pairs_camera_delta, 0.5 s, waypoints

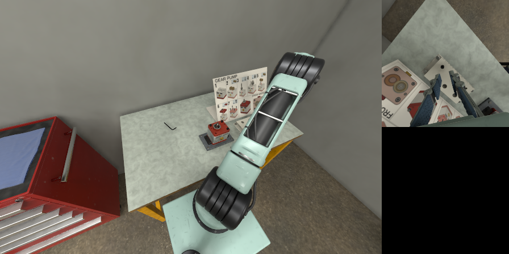R 471 -80 803, -1 65 76, -12 75 -65, 27. Base. Camera 662, 0 -65 -76

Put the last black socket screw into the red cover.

position x=+12 y=+17 z=+25 rotation rx=+0.5 ry=+0.0 rz=-0.5 | base forward=+0 left=+0 turn_left=+0.0
